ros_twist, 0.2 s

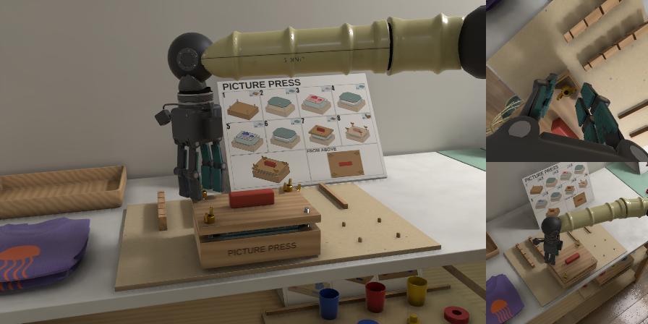R 803 185 114, 0 0 -100, 55 -83 1, 45. Base. Camera -13 318 376, 93 -25 -26, -26 -96 -4

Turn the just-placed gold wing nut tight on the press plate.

twist: {linear: {x: -0.002, y: 0.001, z: -0.004}, angular: {x: -0.04, y: 0.02, z: 1.96}}
gripper: {position: 0.045}
cmd_vel: {linear: {x: 0.000, y: 0.000}, angular: {z: 0.00}}
